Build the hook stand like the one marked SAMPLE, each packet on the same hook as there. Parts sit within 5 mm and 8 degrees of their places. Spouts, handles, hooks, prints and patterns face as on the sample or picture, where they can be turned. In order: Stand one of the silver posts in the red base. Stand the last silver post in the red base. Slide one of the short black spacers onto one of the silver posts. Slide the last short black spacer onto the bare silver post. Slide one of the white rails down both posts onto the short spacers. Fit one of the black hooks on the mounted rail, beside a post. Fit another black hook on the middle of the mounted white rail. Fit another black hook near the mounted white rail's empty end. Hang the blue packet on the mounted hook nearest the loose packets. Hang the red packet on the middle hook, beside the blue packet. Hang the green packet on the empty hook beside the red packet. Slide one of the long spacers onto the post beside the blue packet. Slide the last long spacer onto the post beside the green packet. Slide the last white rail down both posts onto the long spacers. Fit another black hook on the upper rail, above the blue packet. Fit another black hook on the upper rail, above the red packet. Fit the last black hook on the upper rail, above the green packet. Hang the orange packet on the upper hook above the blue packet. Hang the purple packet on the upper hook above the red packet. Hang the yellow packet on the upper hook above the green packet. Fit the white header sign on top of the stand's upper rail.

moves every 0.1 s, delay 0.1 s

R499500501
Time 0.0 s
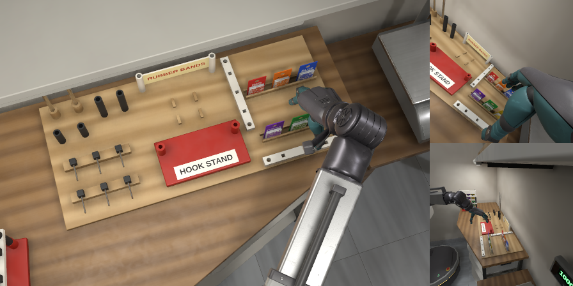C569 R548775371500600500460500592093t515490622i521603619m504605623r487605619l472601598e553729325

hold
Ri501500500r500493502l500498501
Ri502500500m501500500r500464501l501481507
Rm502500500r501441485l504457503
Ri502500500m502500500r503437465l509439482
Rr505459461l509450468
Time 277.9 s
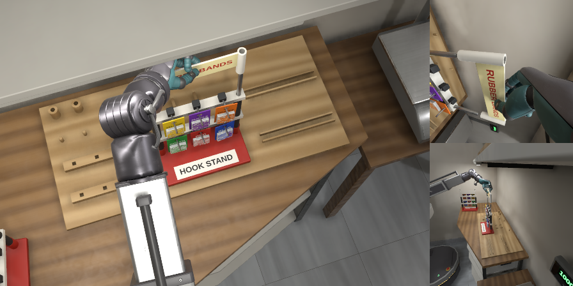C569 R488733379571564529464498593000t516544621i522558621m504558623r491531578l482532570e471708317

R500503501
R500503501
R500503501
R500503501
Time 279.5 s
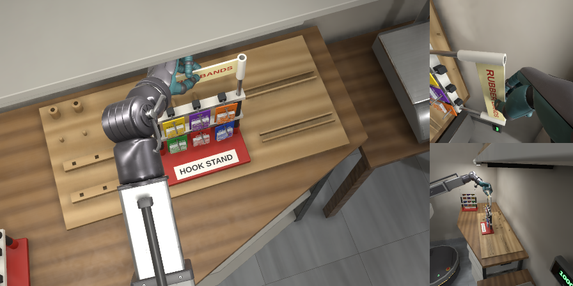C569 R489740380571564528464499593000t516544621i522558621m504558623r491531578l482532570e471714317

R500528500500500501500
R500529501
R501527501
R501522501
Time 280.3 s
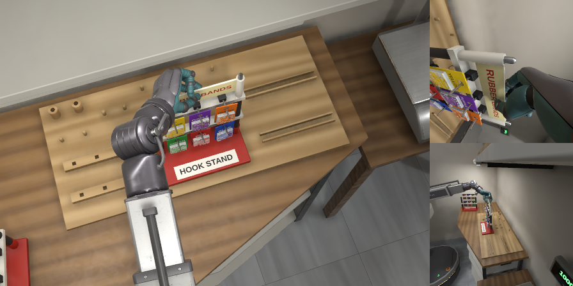C569 R489759379571565528464498593000t516544621i522558621m504558623r491531578l482532570e472730316

Rt500501499i500497499m500498499
Rt499500500i500499500m500501500
Rt500499500i500501500
hold
Rt500500499i500501500m500501500
Rt500499500i500501500m500502500
Rt500494500i500506501m500505500
Rt500488501i501511501m501507500
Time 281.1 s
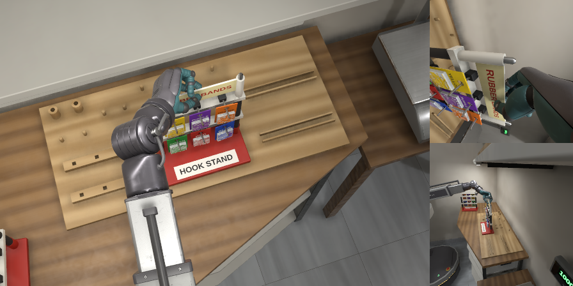C569 R489759379571565528464498593004t516542621i522560621m504560623r491531578l482532570e472729316

Rt499488501i501512501m502506500
Rt499491501i501508501
hold
hold
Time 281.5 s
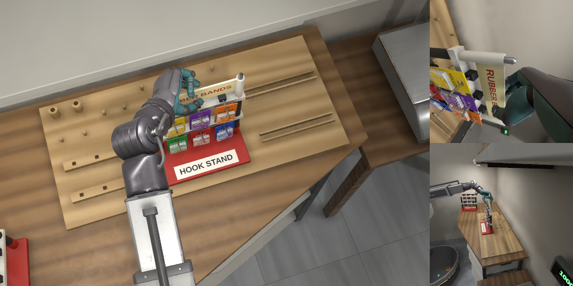C569 R489759379571565528464498593025t515530622i523572622m505567623r491531578l482532570e472729316

Rt500499500i500499500
Ri500498500m501500500
Ri500497500
hold
Ri500497500
Ri500497500
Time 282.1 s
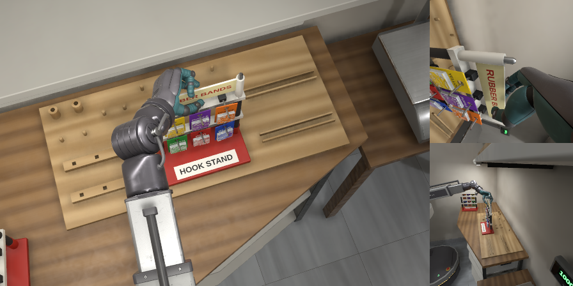C569 R489759379571565528464498593026t515528622i523570623m507567623r491531578l482532570e472729316

hold
hold
R500493501
R500485500
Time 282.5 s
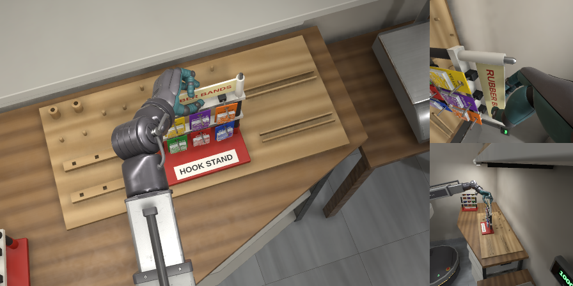C569 R489758379571565528464498593024t515528622i523568623m507567623r491531578l482532570e472729316

R501478497
R503475493
R505476488
R506478483
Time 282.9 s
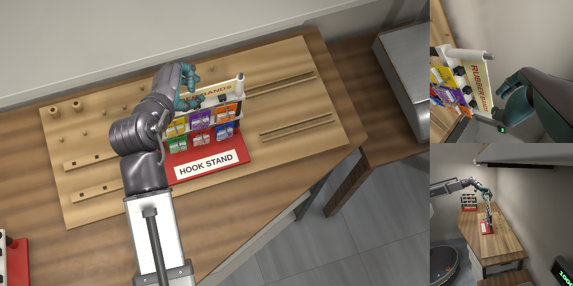C569 R489749377571565529464498593024t515528622i523568623m507567623r491531578l482532570e472722315

R506480482
R506482484
R504486488
R503491492
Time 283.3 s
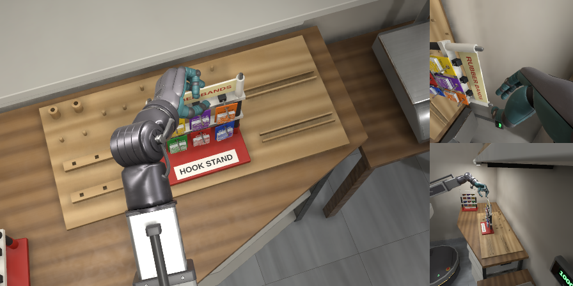C569 R492740369570565529464498593024t515528622i523568623m507567623r491531578l482532570e474715308

R502496496
R501499500
hold
hold
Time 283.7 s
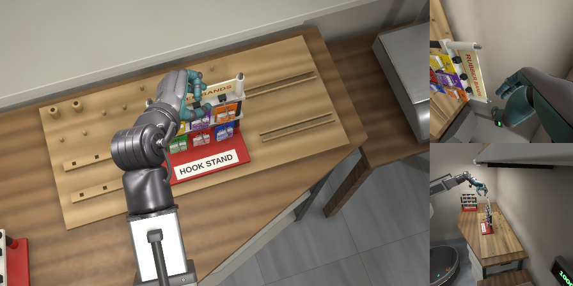C569 R493738368571565528464498593024t515528622i523568623m507567623r491531578l482532570e475713306

hold
hold
hold
hold
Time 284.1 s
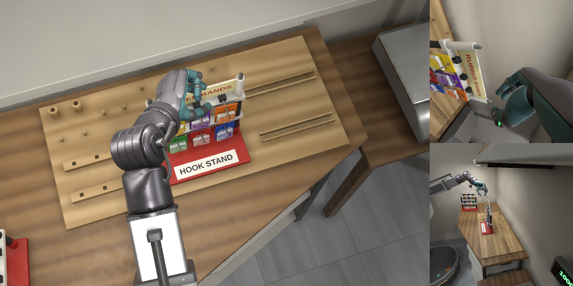C569 R493738368571565528464498593024t515528622i523568623m507567623r491531578l482532570e475713306

hold
hold
hold
hold
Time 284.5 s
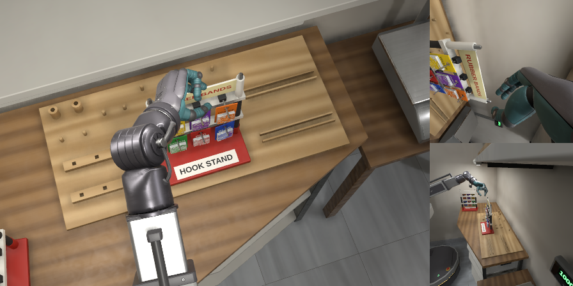C569 R493738368571565528464498593024t515528622i523568623m507567623r491531578l482532570e475713306

done
